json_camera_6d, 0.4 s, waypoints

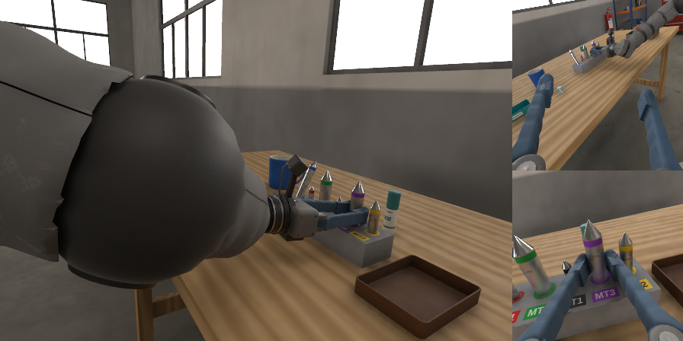R 189 80 585, 91 4 41, 39 25 -88, 21. L -449 -119 718, 94 24 -25, -34 56 -76, 124. Camera 286, 5 -97 -25
{"right": {"position": [0.189, 0.080, 0.585], "rotation": [0.136, -0.968, -0.213, 0.394, 0.250, -0.885], "gripper": 0.021}, "left": {"position": [-0.449, -0.119, 0.718], "rotation": [0.046, -0.795, -0.605, -0.343, 0.556, -0.757], "gripper": 0.124}}

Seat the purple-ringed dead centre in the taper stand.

{"right": {"position": [0.188, 0.080, 0.584], "rotation": [0.131, -0.967, -0.216, 0.392, 0.251, -0.885], "gripper": 0.036}, "left": {"position": [-0.449, -0.119, 0.718], "rotation": [0.045, -0.795, -0.605, -0.343, 0.556, -0.757], "gripper": 0.124}}
